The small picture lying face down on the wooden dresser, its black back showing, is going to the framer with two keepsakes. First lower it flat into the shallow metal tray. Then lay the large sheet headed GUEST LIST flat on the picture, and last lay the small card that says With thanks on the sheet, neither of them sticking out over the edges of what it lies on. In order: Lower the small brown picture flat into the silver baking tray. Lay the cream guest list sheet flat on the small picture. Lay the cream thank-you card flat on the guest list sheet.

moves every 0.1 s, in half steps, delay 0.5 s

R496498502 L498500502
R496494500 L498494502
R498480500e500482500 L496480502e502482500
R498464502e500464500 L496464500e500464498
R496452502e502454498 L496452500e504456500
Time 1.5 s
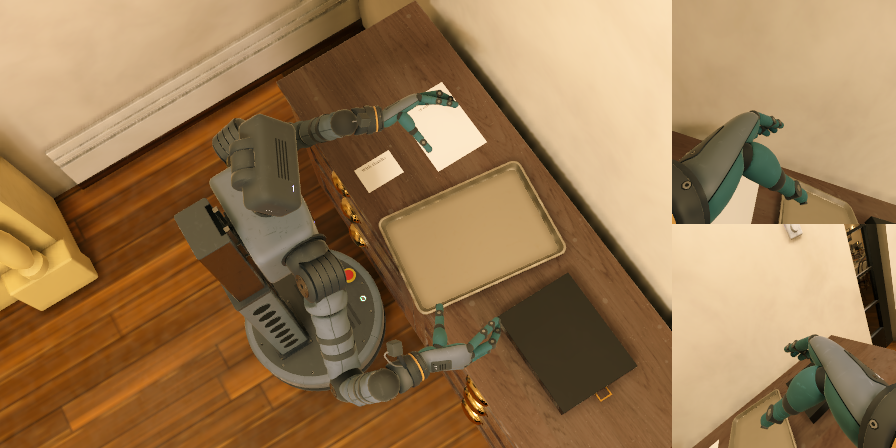C570 R515912341537536586593486466096t515488623i521606624m504606625r487607622l472604602e449960316 L507934458582538457446526420096t515512623i521394624m504394625r487393622l472396602e411973474

R496448500e505452494 L498450500e508456501
R498452500e502454496 L498452502e506456501
R498458502e500460500 L498458502e500458500
R496464502e498464504 L496464502e496462500
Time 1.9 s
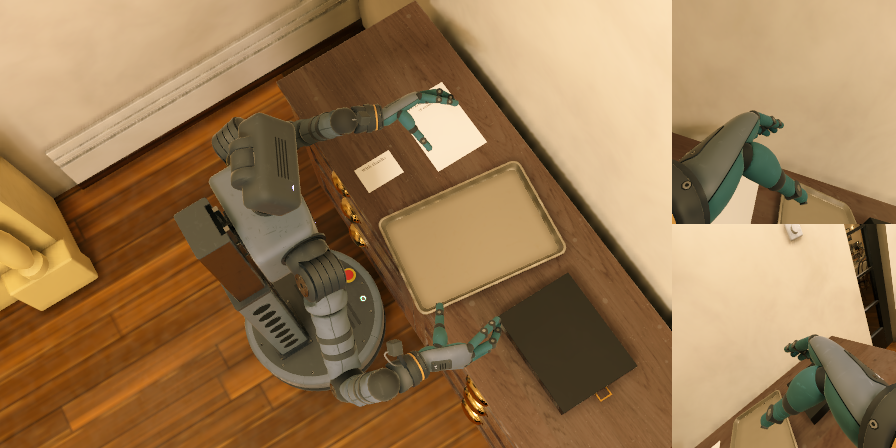C570 R515909341537536586593486466096t515488623i521606624m504606625r487607622l472604602e449958316 L507931458582538457446526420096t515512623i521394624m504394625r487393622l472396602e412971474

R496476502e493474509 L496478500e488470497
hold
L498500502
hold
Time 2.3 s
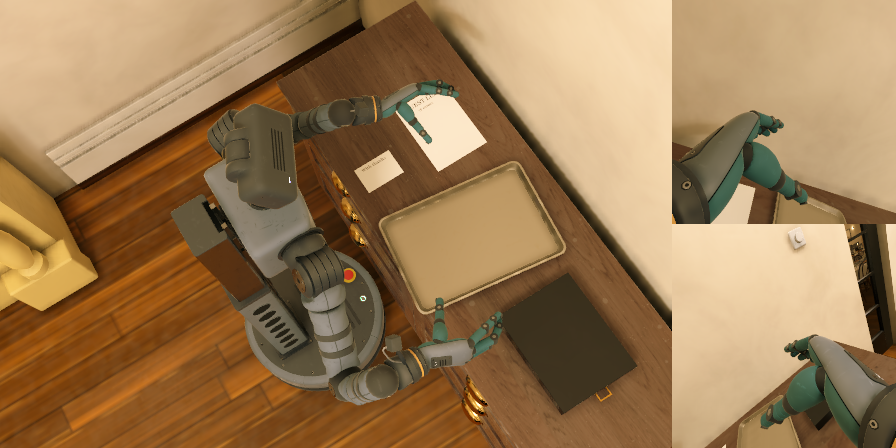C570 R515897341537536586593486466096t515488623i521606624m504606625r487607622l472604602e450946315 L508919458582538457446526420096t515512623i521394624m504394625r487393622l472396602e413959474

hold
R496498500
Rt504502501i500502499
Rt531521502i501510496m500507499r500502499
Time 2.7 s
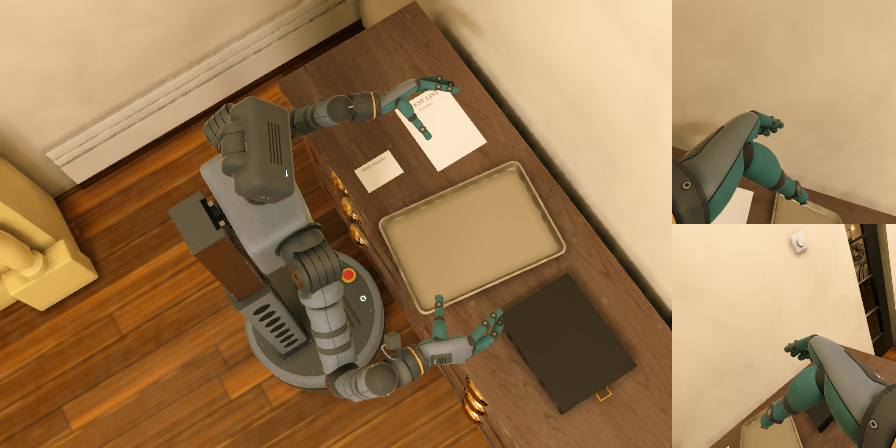C570 R515894341537536586593486466096t515488623i521606624m504606625r487607622l472604602e449943316 L507917458582538457446526420096t515512623i521394624m504394625r487393622l472396602e411955474

Rt555551491i503526485m500518496r499512496l498504498
Rt555578471i505533477m500531489r497520491l494509493
Rt520589454i505528477m500537480r496532480l490515487
Rt490568460i503518483m501524485r496524482l490515485
Rt479538477i501508491m501512490
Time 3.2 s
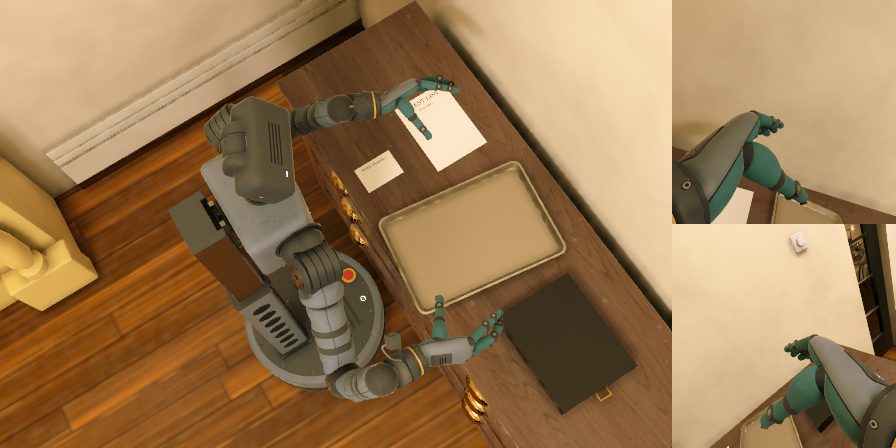C570 R515894341537536586593486466096t518489624i521606624m504606625r487607622l472604602e449943316 L508917458582538457446526420096t515512623i521394624m504394625r487393622l472396602e411955474

Rt488512493i499501499m500505495r499501499l497504496
Rt494498503i494480517m499486511r500492508l499502498
Rt493483511i491448528m499437520r502460520l502483511
Rt484468512i492422523m501401493r505416504l509442512
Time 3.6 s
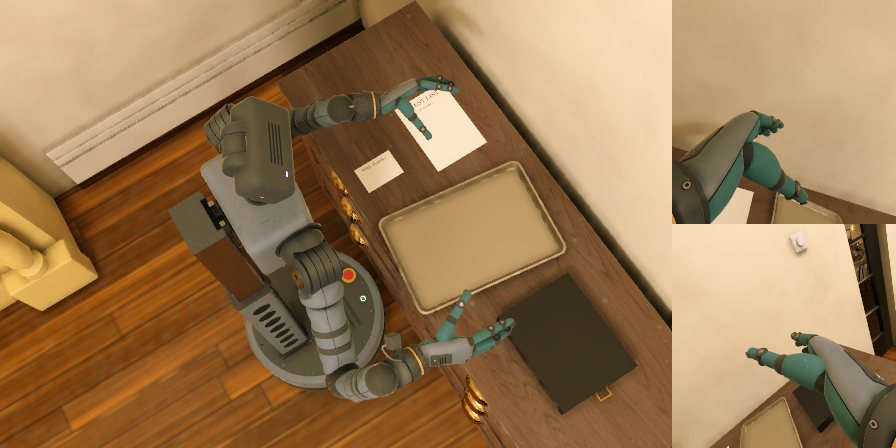C570 R515894341537536586593486466048t578578590i526638604m504644611r484635608l465614595e449943316 L508917458582538457446526420096t515512623i521394624m504394625r487393622l472396602e411955474

Rt473458503i496432509m503414457r507411462l515422485
Rt471461494i500460499m500457451r505444448l513441459
Rt479474495i500489498m500489475r503483461l510476460
Rt488487495m501498493
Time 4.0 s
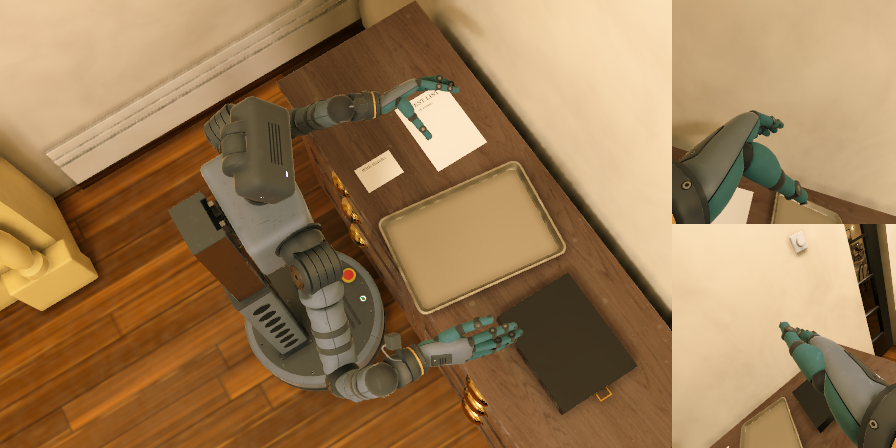C570 R515894341537536586593486466023t559598579i523631610m504642612r483636606l461620589e449943316 L508917458582538457446526420096t515512623i521394624m504394625r487393622l472396602e411955474

Rt495496498i500497499m501500497r500499495l501500494
R504504498498502500500t498498498i501493498
R521516494492508501500m500500498
R539530487486512503500t499499499
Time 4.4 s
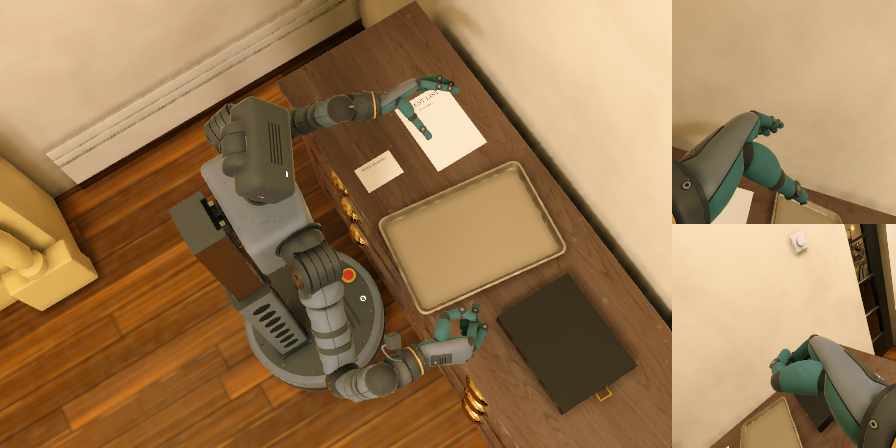C570 R515894341537536586593486466000t530553584i517555627m506544579r490541574l476539571e449943316 L508917458582538457446526420096t515512623i521394624m504394625r487393622l472396602e411955474

R556542481480518504500
R566552478476522504500
R570556478476524504500
R568558484473524506500
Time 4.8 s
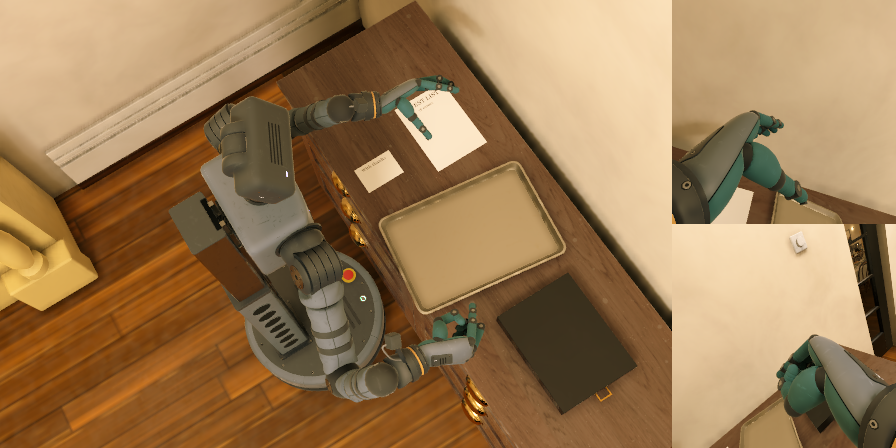C570 R516895340538537585592485465000t522545581i517550625m507544575r490540566l478538560e449943316 L508917458582538457446526420096t515512623i521394624m504394625r487393622l472396602e411955474

R563562494473526506500
R558564503474526504500
R553566515474526504500
R550568521472526503500
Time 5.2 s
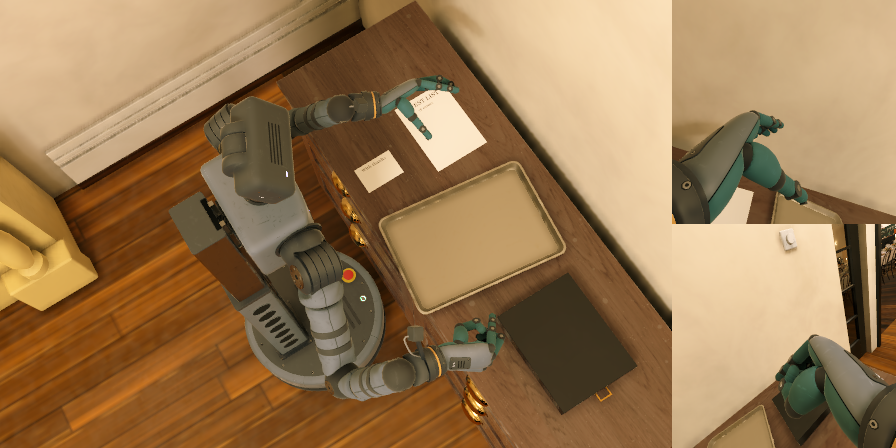C570 R528904336546549574588483457000t521544580i518548624m506543574r490540566l478538560e449942316 L508917458582538457446526420096t515512623i521394624m504394625r487393622l472396602e411955474

R546566524472524503500
R538564524473524506500
R530562521473526506500
R522558518474526504500
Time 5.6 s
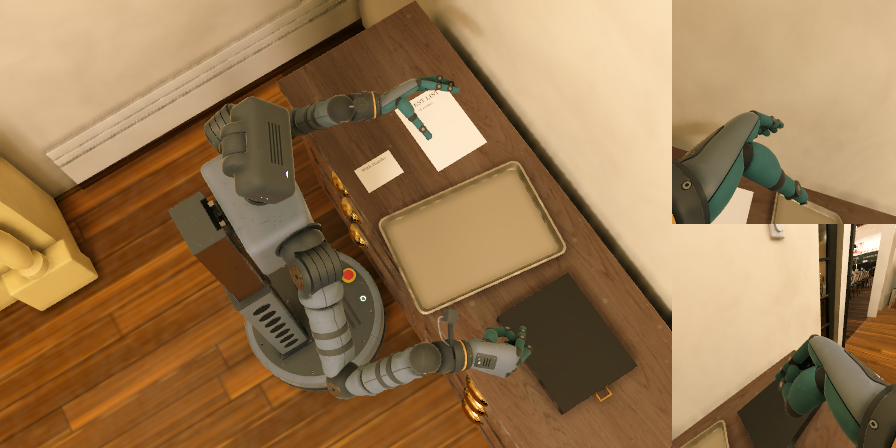C570 R545921334556565551579476444000t521544580i518548624m506543574r490540566l478538560e450942316 L508917458582538457446526420096t515512623i521394624m504394625r487393622l472396602e411955474

R516556520474524504500
R516556520473524506500e535512531
R523556516471524505500e541512536
R529558513471524505500e544514546
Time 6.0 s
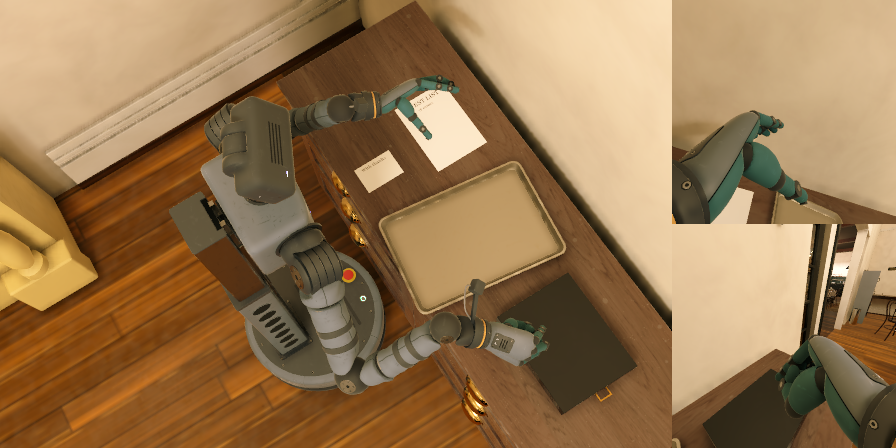C570 R554934338560574529571468437000t521544580i518548624m506543574r490540566l478538560e454944319 L508917458582538457446526420096t515512623i521394624m504394625r487393622l472396602e411955474

R537562511473524506500e547514558
R543562510474524504500e550510565
R544560506476524504500
R540552506478520504500
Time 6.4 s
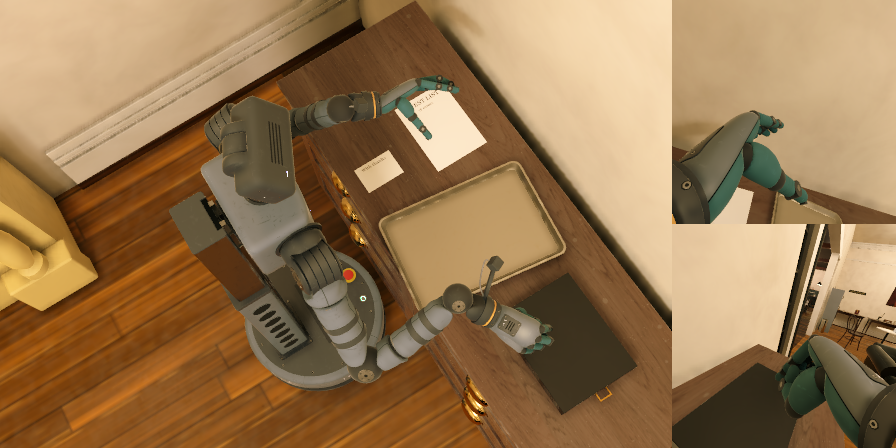C570 R560949341560580499558456432000t521544580i518548624m506543574r490540566l478538560e463948327 L507917458582538457446526420096t515512623i521394624m504394625r487393622l472396602e411955474

R532542505482516504500
R520528502488510503500
R508512501494504499500
hold
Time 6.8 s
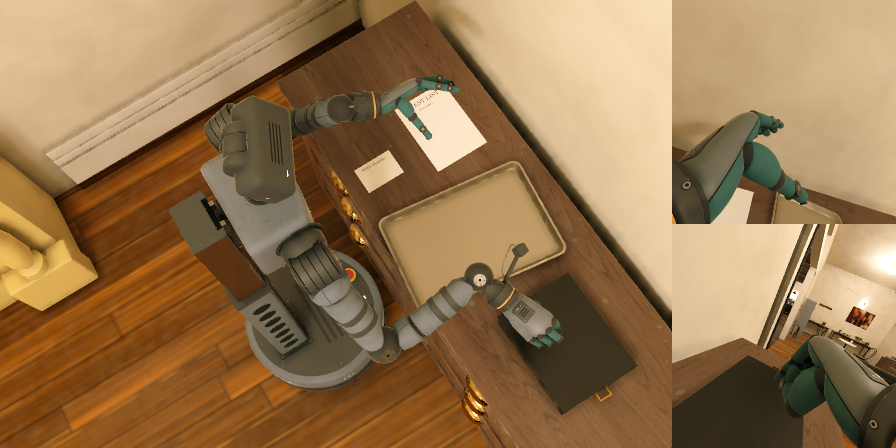C570 R567961342555580475549446432000t521544580i518548624m506543574r490540566l478538560e471950337 L508916458582538457446526420096t515512623i521394624m504394625r487393622l472396602e411955474

R496498500500500500500
hold
R496504500
R498516502
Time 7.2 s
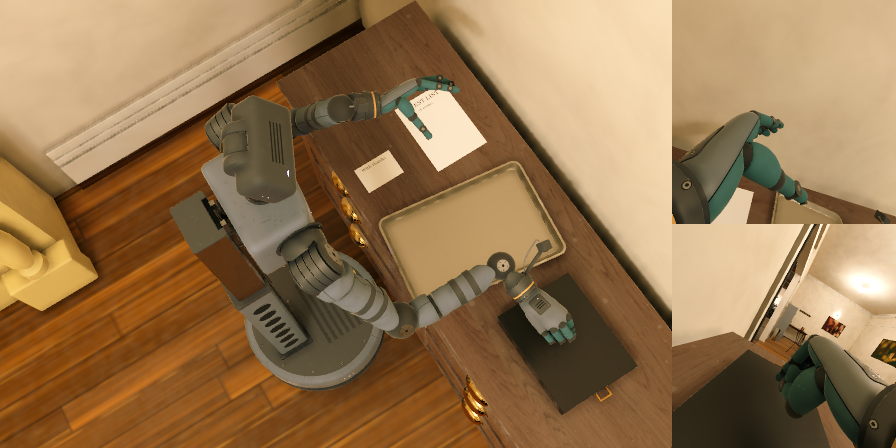C570 R575971343548577457542437435000t521544580i518548624m506543574r490540566l478538560e480949350 L508917458582538457446526420096t515512623i521394624m504394625r487393622l472396602e411955474

R498530502
R498534502
R498534502
R498532502
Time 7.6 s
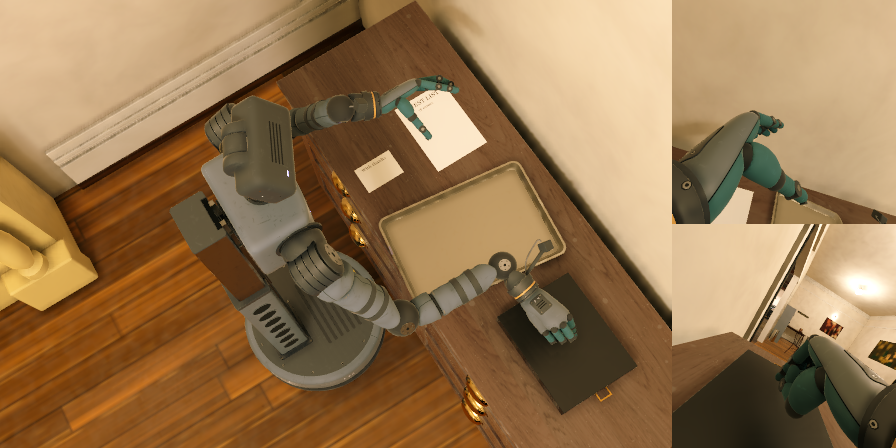C570 R575971343548576457542437435000t521544580i518548624m506543574r490540566l478538560e480949350 L507917458582538457446526420096t515512623i521394624m504394625r487393622l472396602e411955474

R496530500
R494534497
R489534493
R481530486
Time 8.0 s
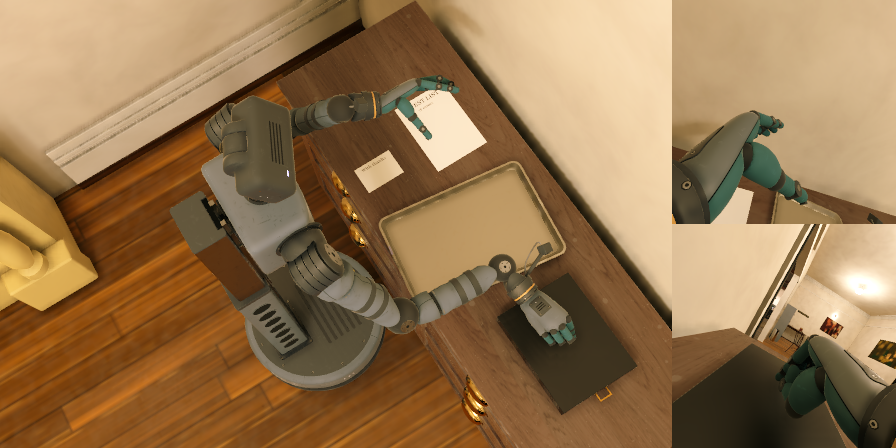C570 R575978343548576457542437435000t521544580i518548624m506543574r490540566l478538560e480950352 L508917458582538457446526420096t515512623i521394624m504394625r487393622l472396602e411955474

R470526477i500494498
R455524468
R441522460
R436522458i501489497
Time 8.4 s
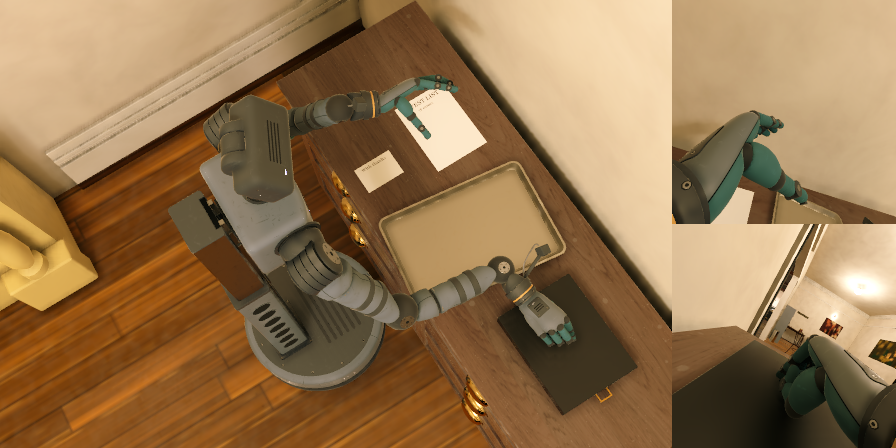C570 R575981343550575457541436435000t521544580i517553626m506543574r490540566l478538560e479950353 L507916458582537457446526420096t515512623i521394624m504394625r487393622l472396602e411955474

R436520456i501487496e456504452
R438520458i501486496
R441522463i501486496
R439522464i502485495
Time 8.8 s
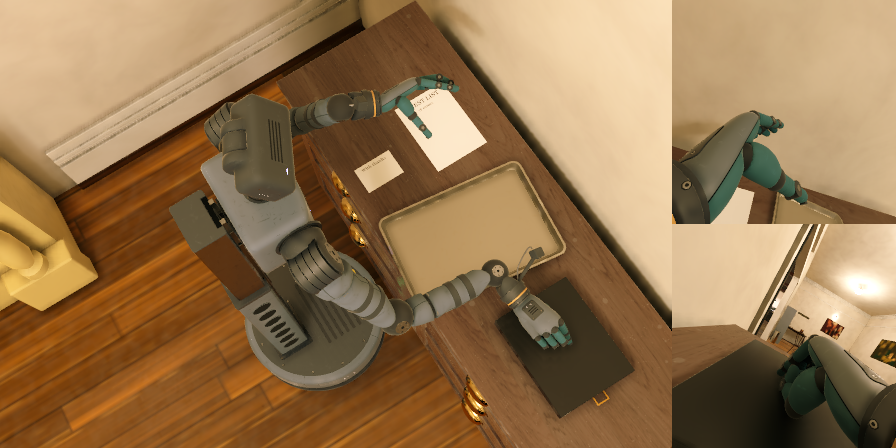C570 R572982342551575457541435436000t521544580i516557627m506543574r490540566l478538560e475952349 L508917459582538457446525419096t515512623i521394624m504394625r487393622l472396602e411955474

R437522464i502485495
R437522462i502484495
R437524462i503484495
R437524462i503483494
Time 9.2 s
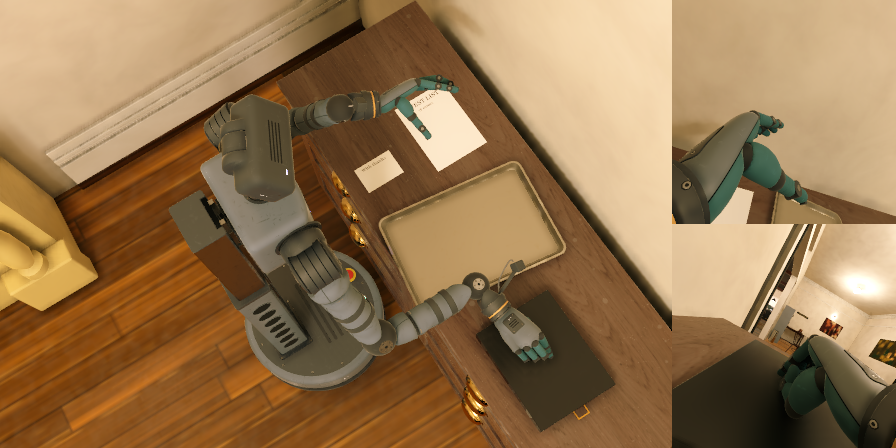C570 R560982334551575457541435436000t521544580i516556627m506543574r490540566l478538560e466953339 L507916458582537457446526420096t515512623i521394624m504394625r487393622l472396602e411955474

R437526464i503483493e457486466
R441526465i502483493
R451524469i503483493
R460518476i502483493
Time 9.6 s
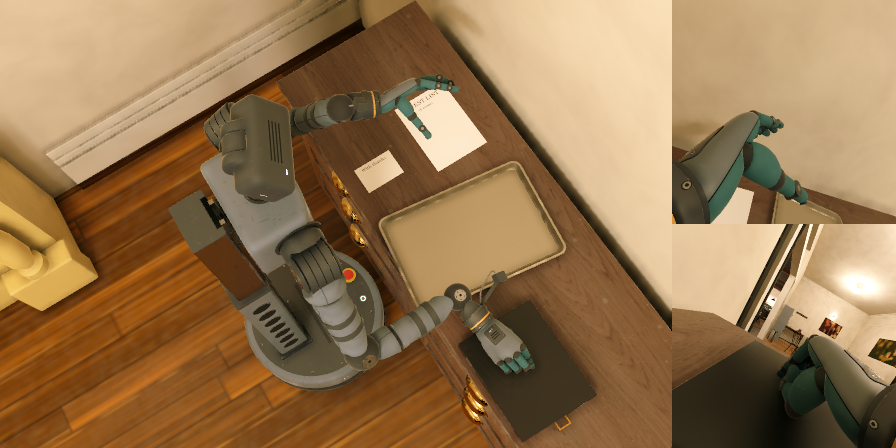C570 R550982328551575457541435436000t521544580i516553626m506543574r490540566l478538560e456952331 L507917458582537457446525420096t515512623i521394624m504394625r487393622l472396602e411955474

R470508481
R479494488
R486480495500500504500i502490495
R490468501496498500500i502492496
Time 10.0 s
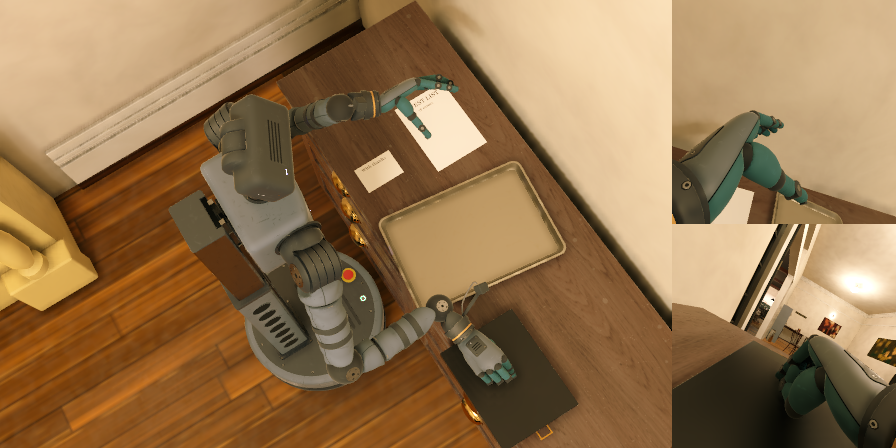C570 R538981321551574457540435436000t521544580i519549625m506543574r490540566l478538560e446949322 L507917458582537457446526420096t515512623i521394624m504394625r487393622l472396602e411955474

R489458507489494493500i500498499
R485456513481486486500i499506502e490480481
R480458516476482482500i499507503e484476476
R479458514474482480500i499506502
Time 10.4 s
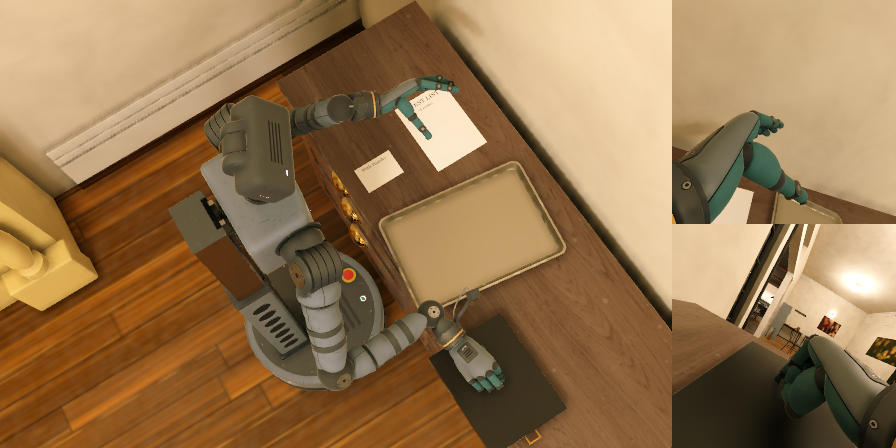C570 R535980319549576457541436435000t521543580i518542622m506543574r490540566l478538560e443947320 L508917458582538457446526420096t515512623i521394624m504394625r487393622l472396602e411955474

R479462512476484482500 L496500498
R483468511479486484500i500502501
R487476507485488489500
R494488503493494493500 L498500502
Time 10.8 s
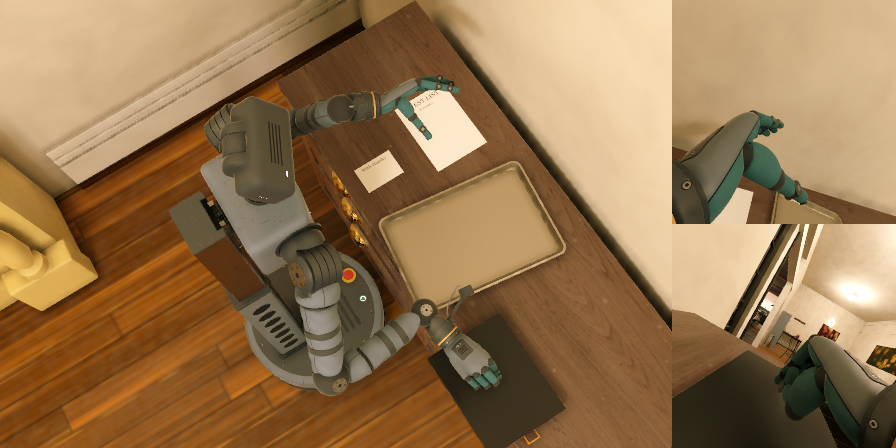C570 R532971320557568454541428445000t521543581i518543623m506543574r490540566l478538560e440943316 L508916458582538457446526420096t515512623i521394624m504394625r487393622l472396602e411955474

hold
hold
hold
hold
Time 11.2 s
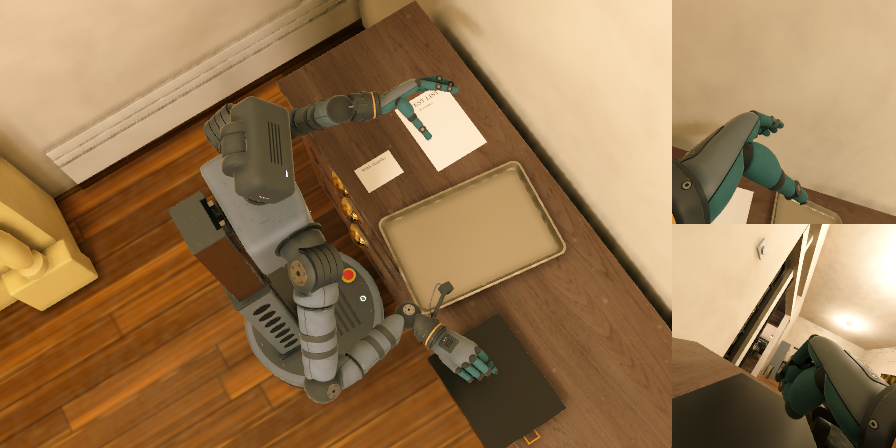C570 R529963322570552451537415463000t521544580i518546624m506543574r490540566l478538560e437939312 L507916458582538457446526420096t515512623i521394624m504394625r487393622l472396602e411955474

hold
R494498499
hold
hold
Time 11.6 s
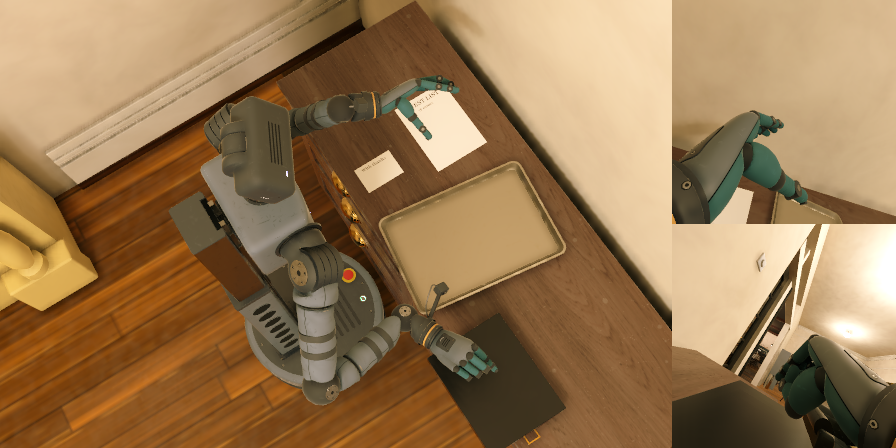C570 R529962323572549451536413465000t521544580i518548625m506543574r490540566l478538560e437939312 L507916458582538457446526420096t515512623i521394624m504394625r487393622l472396602e411955474

hold
Rt500500502i499502501m500500501
Rt499499516i498516504m500501510r500500504l500500501
Rt497483537i500530505m499509530r500501523l501498512
Rt495455541i502547501m498536546r498525549l499508537
Rt496450527i504543497m498558539r498552551l494539547
Rt497460507i502528495m499552520r497564530l493561531
Rt499481498i503512497r500540507l496552508
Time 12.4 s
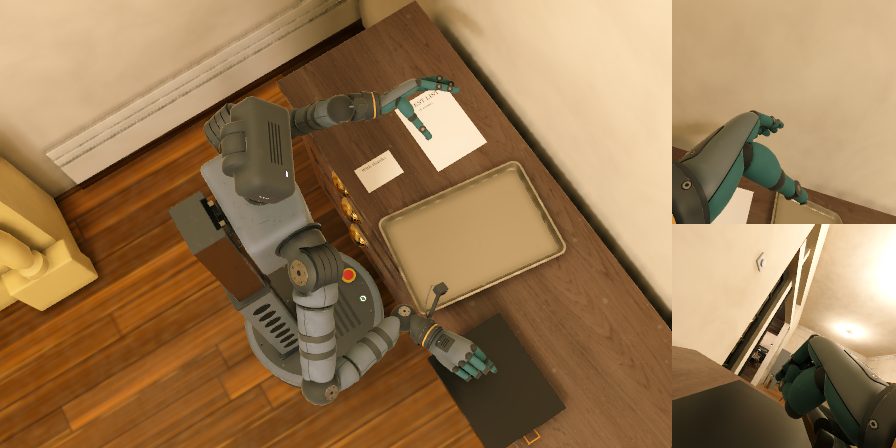C570 R528962322572549451536413465000t521544581i517548625m506543574r490540566l478538560e436939312 L507917458582538457446526420096t515512623i521394624m504394625r487393622l472396602e411955474

Rt499492498m500511499r500520498l500528495
Rr500508498l501513494
Rr500505499l500507496
R488500503t500504501i500495501m500494500r500494500l500496502
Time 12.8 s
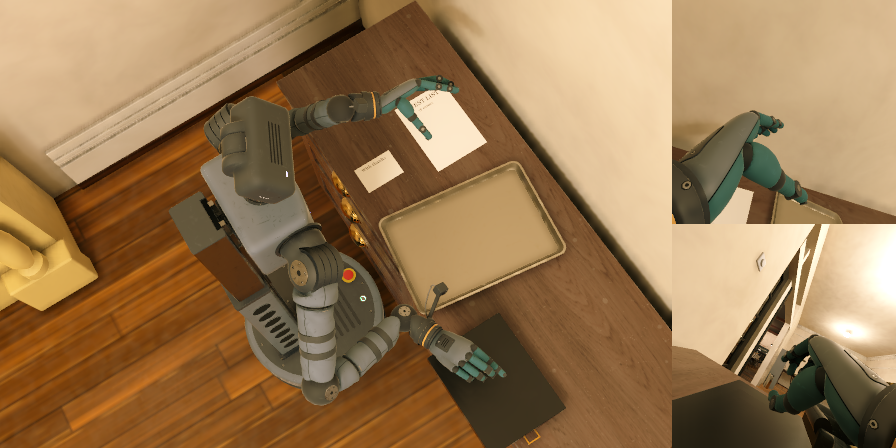C570 R528962322572549451536413465062t516507626i519594627m505575622r488561615l476546597e436939312 L507917458582538457446526420096t515512623i521394624m504394625r487393622l472396602e411955474

R469502511496498498500t500510501i500489501m500488500r500488500
R446504519493494493500t500508501i500488500m500488500r500488500l499495502
R427506526491492491500t500506500i500496500m500495500r500495500l500496502e464490497
R415506529489492491500t500505500i500497500m500496500r500497500l500498501e460490498
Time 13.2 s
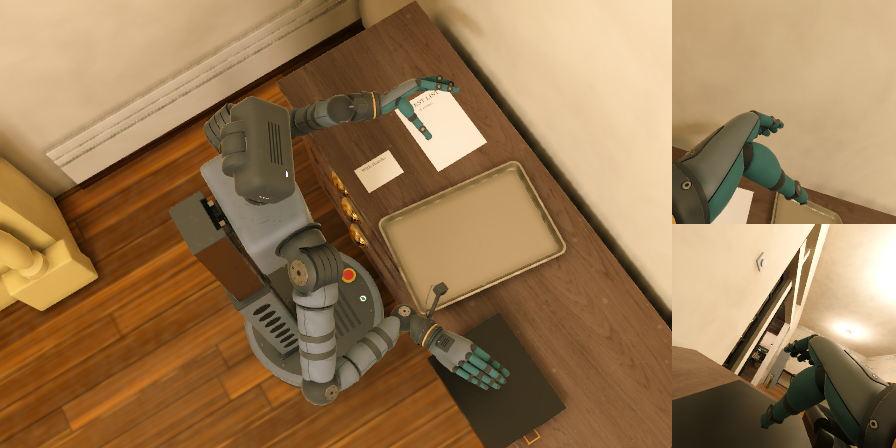C570 R528962322572549451536413465096t515488623i521605624m504606625r487606622l473601604e436939312 L507917458582538457446526420096t515512623i521394624m504394625r487393622l472396602e411955474

R411506530489492491500i500497500m500498500e455492504
R411508530489492491500t500513501i499491500m500496500e457494508
R411510530489492491500t500504500i500499500m500499500
R419514529489492491500t500499500i500502500
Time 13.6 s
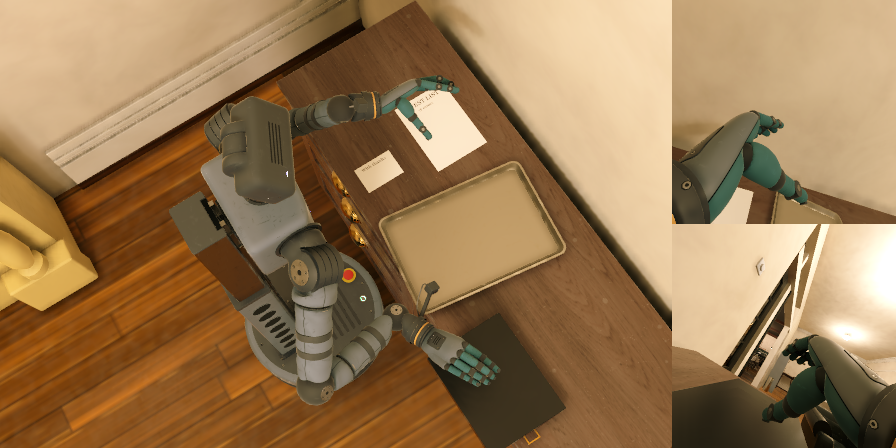C570 R520963325575545451534411469082t515497624i521593625m504594625r487594622l473594607e430938312 L507917458582538457446526420096t515512623i521394624m504394625r487393622l472396602e411955474

R434522524493494493500m500501500
R452536516496496498500
R473550508500498502500
R490560503501498506500
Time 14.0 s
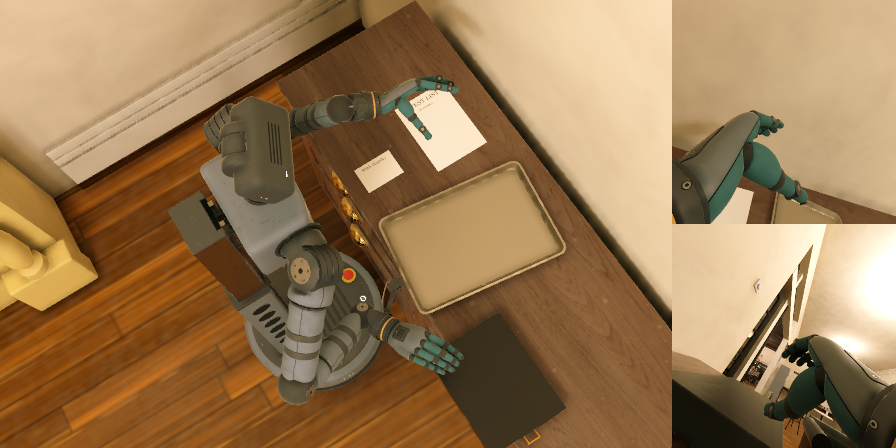C570 R501964332580536452530407479069t515505625i521588625m504591625r487592622l473594608e421936313 L507916458582538457446526420096t515512623i521394624m504394625r487393622l472396602e411955474

R496564502503500508500
R498558500503500506500
R498546498504500504500
R498530500502500504500
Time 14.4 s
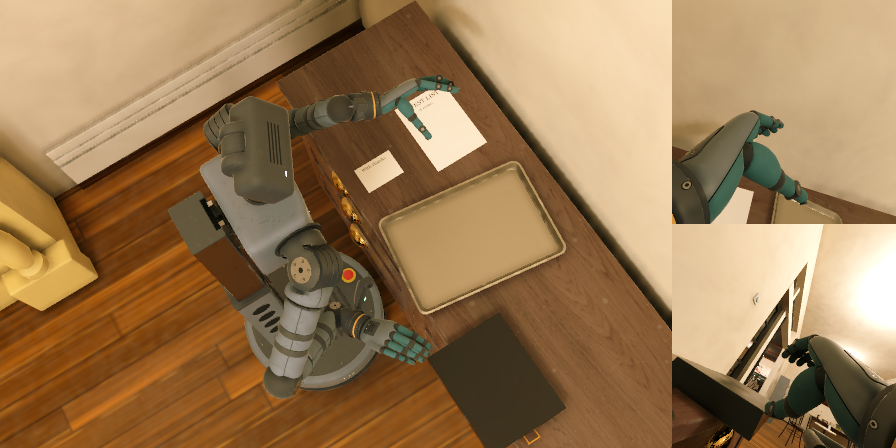C570 R490968336583531454527405484074t515502625i521591625m504592625r487592622l473594608e416937316 L507917458582538457446526420096t515512623i521394624m504394625r487393622l472396602e411955474

R498514500
hold
hold
R525498492
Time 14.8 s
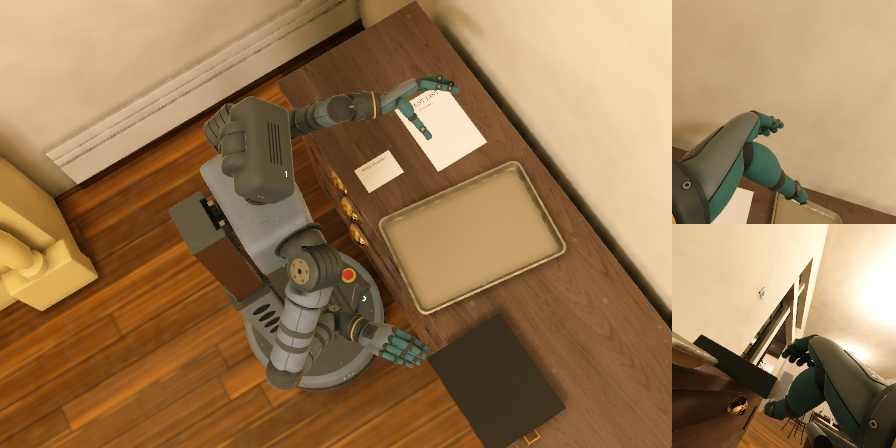C570 R489983337582535455531407483075t515502625i521591625m504592625r487592622l473594608e417944322 L507917458582538457446526420096t515512623i521394624m504394625r487393622l472396602e412955474

R550498484
R560500481
R558500481t500502500i500497500m500497500r500497500l500498501
R543498486t500508500i500491500m500491500r500491500l500492502
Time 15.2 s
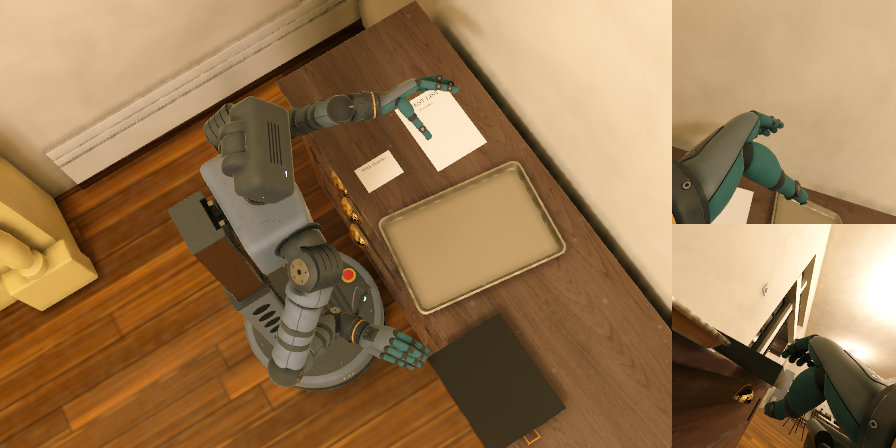C570 R489986337581537455533407482075t515502625i521591625m504592625r487592622l473594608e417944323 L507916458582538457446526420096t515512623i521394624m504394625r487393622l472396602e411955474

R529498491i500495500m500493500r500493500l500491502
R512498495t500510500i500495500m500498500r500494500l500495501
Rt500500499m500499500r500498500
Rt500503500i500495500m500496500r500496500l500498499
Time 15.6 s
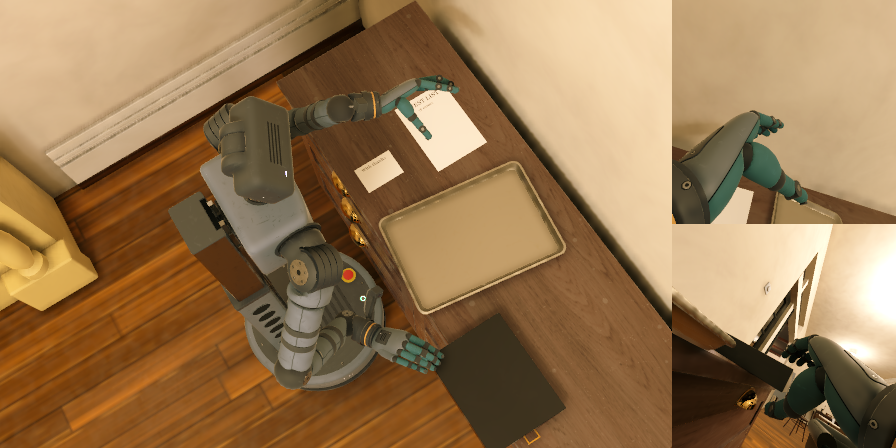C570 R498986334581537455533407482075t515502625i521591625m504592625r487592622l473594608e422945322 L507917458582538457446526420096t515512623i521394624m504394625r487393622l472396602e411955474

Rt500503500i500495500m500495500r500495500l500497500
Rt500505500i500495500m500495500r500495500l500497500
Rt500504500i500495500m500495500r500495500l500495500
Rt500504500i500495500m500495500r500495500l500496500
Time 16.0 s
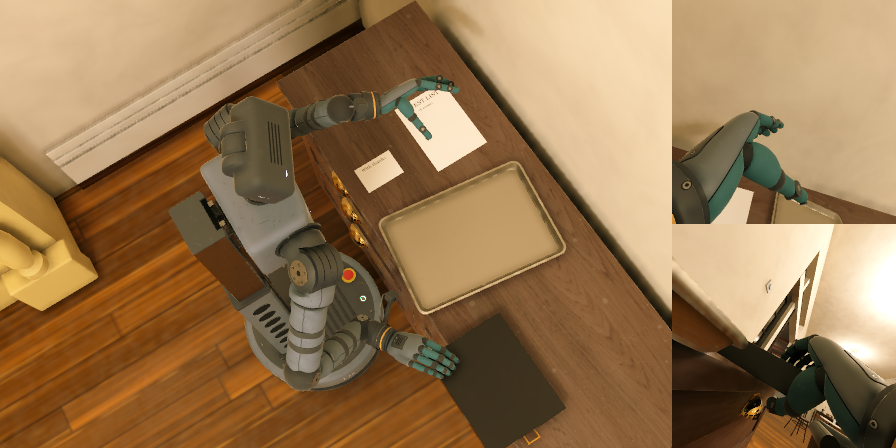C570 R505986331581537455533407482060t515510625i521585625m504585625r487585622l473585610e426946321 L507917458582538457446526420096t515512623i521394624m504394625r487393622l472396602e411955474

Rt500504500i500498500m500495500r500495500l500496500
Rt500504500i500501500m499500500r500495500l500496500
Rt501514498i500492499m500497499r500498500l500495500
Rt502529493i499483497m500492498r500496499
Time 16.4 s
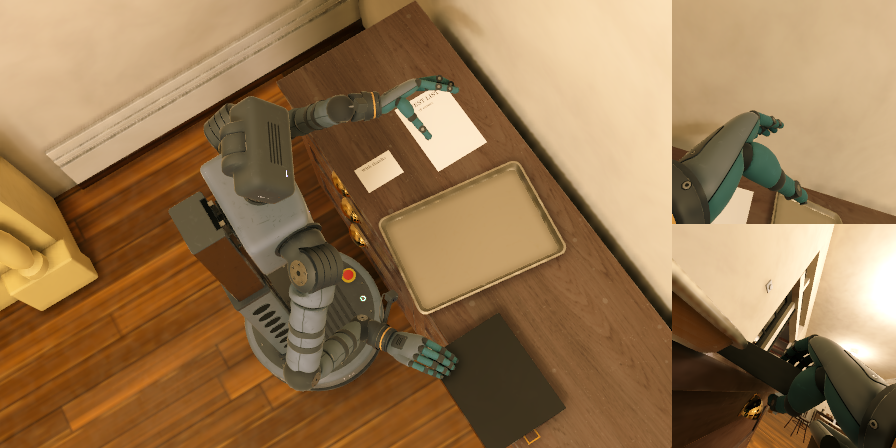C570 R505986331581537455533407482050t515514624i521579625m504580625r488579622l472582610e425946321 L507917458582538457446526420096t515512623i521394624m504394625r487393622l472396602e411955474

Rt504539486i499477494m501488496r500493498
R500498500502500500500t503535487m500487496
Rt503534487i500474493m500485496r501492498l500497500
R498498500t503532488m500485496l500496500
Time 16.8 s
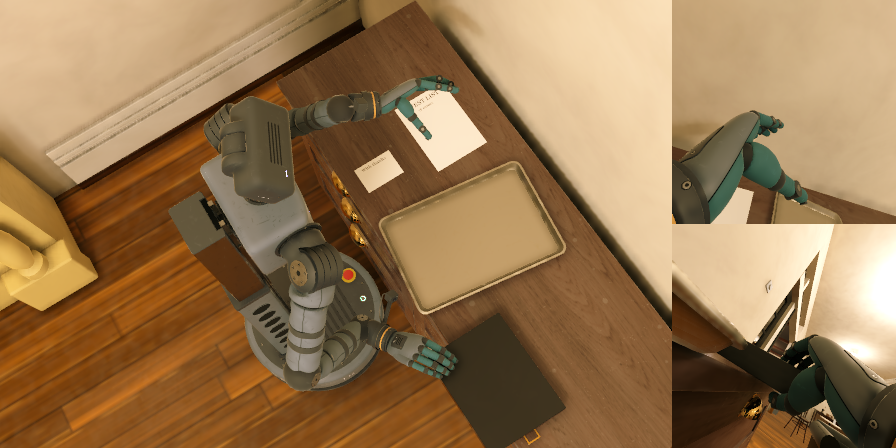C570 R505986332581537455533407483045t515517624i521577626m504577625r487575622l472576609e425946321 L507917458582538457446526420096t515512623i521394624m504394625r487393622l472396602e411955474

Rt503532488i499475493m501485496r501493499l500495500
hold
hold
hold
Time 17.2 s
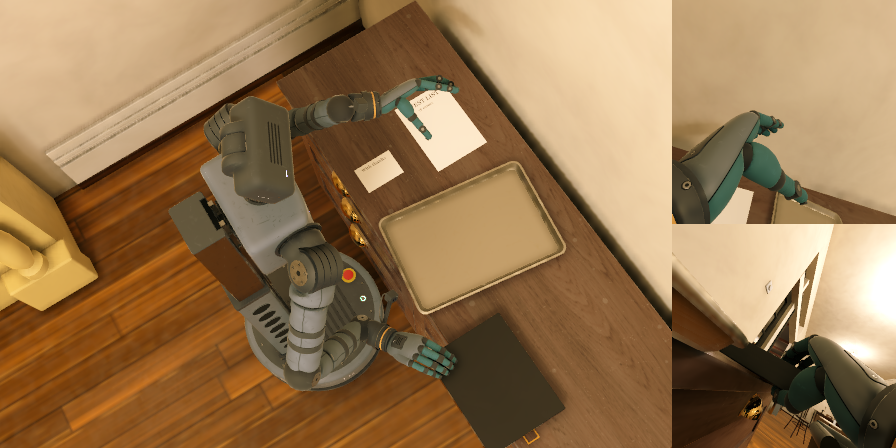C570 R505986332582537455532407483033t516527622i521574625m504575624r487573621l472574609e426946321 L507917458582538457446526420096t515512623i521394624m504394625r487393622l472396602e411955474

hold
R498500502
hold
hold
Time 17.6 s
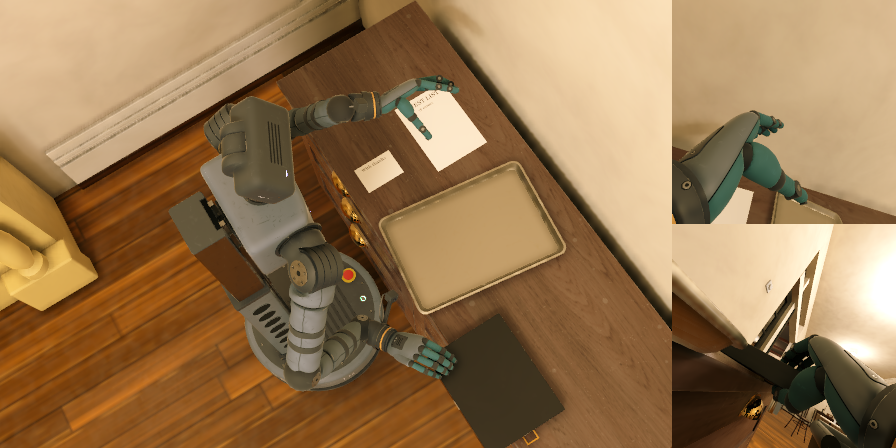C570 R505986331582537456532407482029t516527623i520571625m504572625r488570621l472568609e426946321 L507917458582538457446526420096t515512623i521394624m504394625r487393622l472396602e411955474

Ri500477493r500494499
hold
R498498500
R498490502498500498500
R498478502497500494500
R498466502495500490500r500493498
R498454502493500485500
R502444504493500485500
R504434504493500487500
R507426507495500490500t501531488m500489496r501494498
